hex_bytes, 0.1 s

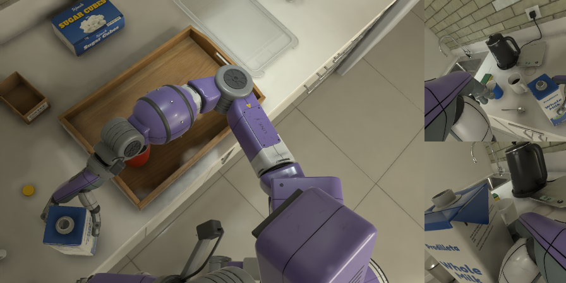R -146 858 120, 8 57 -82, -100 5 -6, 67, tips 15 5 124, 21 87 126, 4 87 125, -13 86 122. L -29 600 2, 0 100 0, 100 0 0, 96, tips 15 12 123, 21 -106 124, 4 -106 125, -13 -107 122. Camera 1868, 16 92 37, 99 -17 0

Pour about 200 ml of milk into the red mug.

80080080080080080075D80082F7FF8008118008027E18018037DA800800800800800800800000800800800800800800800800800800800800
